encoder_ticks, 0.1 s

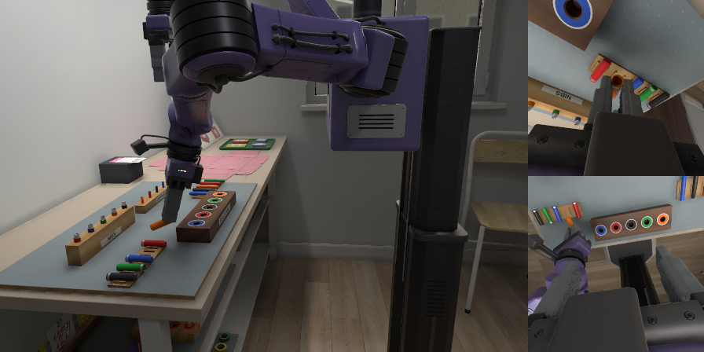R joints 148 -11 42 70 15 -95 72, 486 51 1177, 0 0 -100, 0 -100 0, 94. L joints 102 49 60 122 -88 -83 -56, 460 189 897, 26 11 -96, -40 92 0, 14. Torso joints 777. Base. Camera 158 915 1183, 13 -96 -26, -99 -13 -3
3729,1928,2522,2841,2214,964,2870,94,3213,2611,2731,3433,1052,1099,1416,14,777,0,0,2048

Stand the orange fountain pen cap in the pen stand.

3729,1928,2522,2841,2215,964,2870,94,3223,2560,2750,3402,1196,1077,1511,0,777,0,0,2048
